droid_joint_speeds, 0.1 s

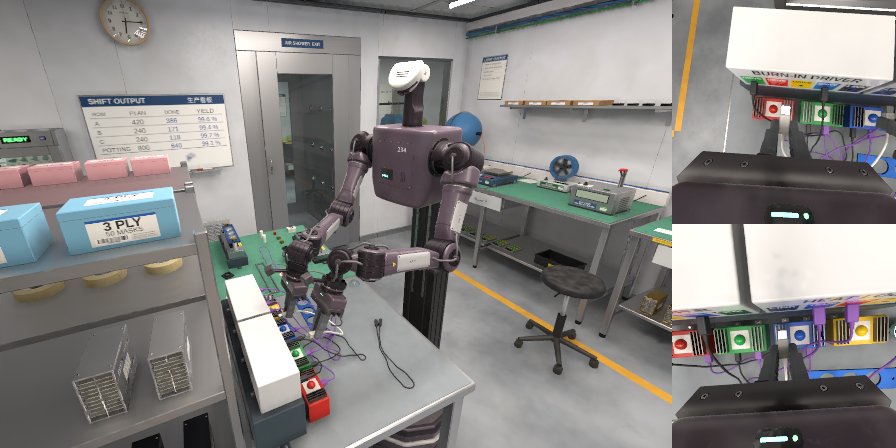R joints 32 -7 -32 62 -3 -82 46, 605 1 153, 26 -6 -97, -19 -98 1, 14. L joints 23 10 -7 84 -48 -76 43, 620 189 205, 42 -2 -91, -19 -98 -7, 14. Torso joints 922. Base. Camera 997 784 790, -56 -74 -36, -79 61 -2

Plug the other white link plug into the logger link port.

[0.15, -0.06, 0.05, -0.35, -0.01, 0.19, -0.03, 1.00, -0.01, 0.00, 0.01, 0.01, -0.01, 0.00, 0.00, 1.00, 0.000, 0.000, 0.000, 0.00]
